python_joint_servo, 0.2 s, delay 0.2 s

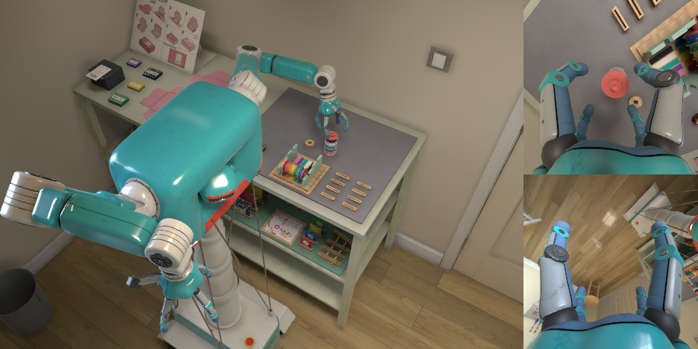R joints 5 146 7 108 -33 83 107, 316 -385 509, 0 0 -100, 0 100 0, 126, tips 0 -73 123, 72 0 123, 0 72 123, -72 0 123. L joints -51 54 39 116 -101 72 -97, 172 587 148, 29 -10 -95, 10 -99 14, 83, tips 0 49 123, 48 0 124, 0 -48 124, -48 0 123. Torso joints 590. Base. Camera 733 -674 1443, -38 53 -75, 83 55 -3
right.servo_j([0.083, 2.554, 0.118, 1.876, -0.573, 1.457, 1.860])
right.gripper.move(0.126)
right.move_thumb(0.000, -0.073, 0.123)
right.move_index(0.072, 0.000, 0.123)
right.move_middle(0.000, 0.072, 0.123)
right.move_ring(-0.072, 0.000, 0.123)
left.servo_j([-0.886, 0.946, 0.680, 2.032, -1.771, 1.260, -1.686])
left.gripper.move(0.083)
left.move_thumb(0.000, 0.049, 0.123)
left.move_index(0.048, 0.000, 0.124)
left.move_middle(0.000, -0.048, 0.124)
left.move_ring(-0.048, 0.000, 0.123)
torso.move(0.590)
base.move(0.000, 0.000, 0.000)

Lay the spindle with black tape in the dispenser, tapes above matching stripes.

left.servo_j([-0.887, 0.726, 0.735, 1.967, -1.637, 1.126, -1.841])
left.gripper.move(0.093)
left.move_thumb(0.000, 0.053, 0.123)
left.move_index(0.053, 0.000, 0.123)
left.move_middle(0.000, -0.053, 0.124)
left.move_ring(-0.053, 0.000, 0.123)
